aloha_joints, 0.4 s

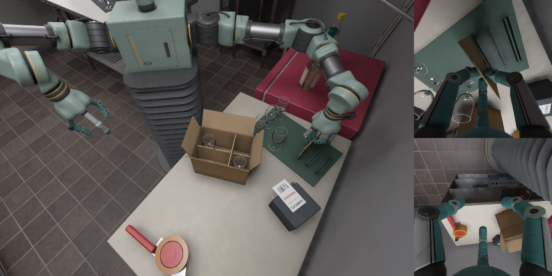R joints 129 50 -117 125 -87 81 113, 390 -184 260, 2 21 -98, -35 92 19, 75, tips 0 -45 146, 40 23 146, -39 23 146. L joints 83 80 -88 80 -122 102 6, 414 602 106, 0 0 -100, 79 61 0, 10, tips 0 12 147, 11 -6 147, -13 -8 146. Torso joints 405. Base. Camera 800 198 754, -55 -2 -83, 5 100 -6
[1.444, 1.395, -1.532, 1.396, -2.132, 1.784, 0.108, 0.07, 0.000, 0.012, 0.147, 0.011, -0.006, 0.147, -0.013, -0.008, 0.146, 2.249, 0.865, -2.046, 2.176, -1.518, 1.411, 1.964, 0.53, 0.000, -0.045, 0.146, 0.040, 0.023, 0.146, -0.039, 0.023, 0.146, 0.405, 0.000, 0.000, 0.000]

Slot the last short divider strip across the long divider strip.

[1.541, 1.397, -1.517, 1.407, -2.210, 1.939, 0.041, 0.03, 0.000, 0.011, 0.147, 0.009, -0.005, 0.147, -0.006, -0.003, 0.146, 2.249, 0.866, -2.047, 2.177, -1.518, 1.411, 1.964, 0.53, 0.000, -0.045, 0.146, 0.040, 0.022, 0.146, -0.040, 0.022, 0.146, 0.405, 0.000, 0.000, 0.000]
